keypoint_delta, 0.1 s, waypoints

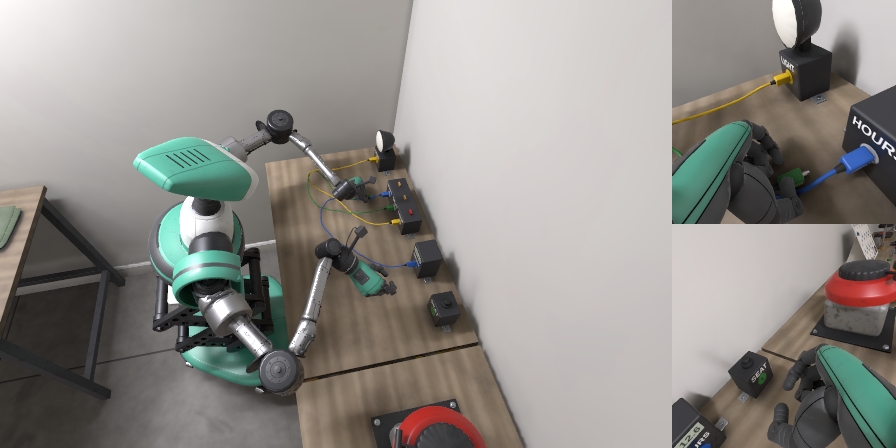R 154 1012 523, 64 70 32, 45 0 -89, 7, tips 18 31 106, 18 63 108, 6 44 74, -10 40 66, -22 39 60. L 112 1176 979, 45 89 4, 8 0 -100, 9, tips 20 -31 104, 17 -66 108, 7 -44 74, -10 -40 66, -21 -39 59. Base. Camera 1185, 0 81 58, 100 0 0

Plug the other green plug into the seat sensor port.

R501500500497501505502501497t500500500i500500500m500500499r500500500l500499499 L491510498498501496498501505t496505504i500500500m500500500r500499499l500500500 B500500500
